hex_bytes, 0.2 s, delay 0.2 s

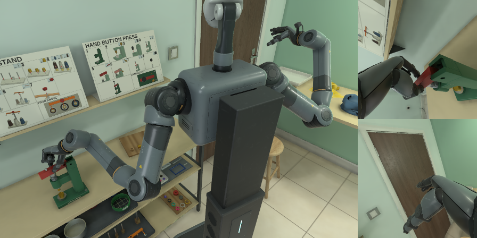R 473 309 1237, -76 42 49, 40 -29 87, 96, tips 17 -13 122, 29 106 123, 6 107 125, -18 107 121. L -558 725 736, -36 87 -32, 84 16 -51, 5, tips 18 -31 123, 25 -61 125, 6 -45 63, -14 -43 56. Base. Camera 946, -1 54 84, 100 1 0

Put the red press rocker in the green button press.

80080080080080080000080080080080080080080080080080080080089480D7C183181B86CFFF800800800800800800800800800800800800800800800
